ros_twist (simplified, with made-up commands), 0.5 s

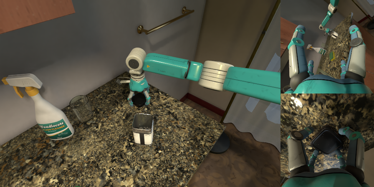R 458 -636 16, 0 -1 -100, -71 -70 0, 82, tips 0 -52 124, 46 0 124, 0 44 123, -44 0 123. L 434 89 238, -13 -99 -7, -96 14 -24, 126, tips 0 73 123, 73 0 123, 0 -73 123, -73 0 123. Camera 426 -99 540, 4 -74 -68, -100 0 -6

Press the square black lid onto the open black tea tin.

right_twist: {linear: {x: 0.000, y: -0.001, z: -0.013}, angular: {x: 0.00, y: 0.00, z: -0.02}}
right_gripper: {position: 0.053}
right_thumb: {thumb_x: 0.000, thumb_y: 0.053, thumb_z: -0.012}
right_index: {index_x: -0.065, index_y: 0.000, index_z: -0.021}
right_middle: {middle_x: 0.000, middle_y: -0.063, middle_z: -0.022}
right_ring: {ring_x: 0.061, ring_y: 0.000, ring_z: -0.022}
left_twist: {linear: {x: 0.000, y: 0.000, z: 0.000}, angular: {x: 0.00, y: 0.00, z: 0.00}}
left_gripper: {position: 0.126}
left_thumb: {thumb_x: 0.000, thumb_y: 0.000, thumb_z: 0.000}
left_index: {index_x: 0.000, index_y: 0.000, index_z: 0.000}
left_middle: {middle_x: 0.000, middle_y: 0.000, middle_z: 0.000}
left_ring: {ring_x: 0.000, ring_y: 0.000, ring_z: 0.000}
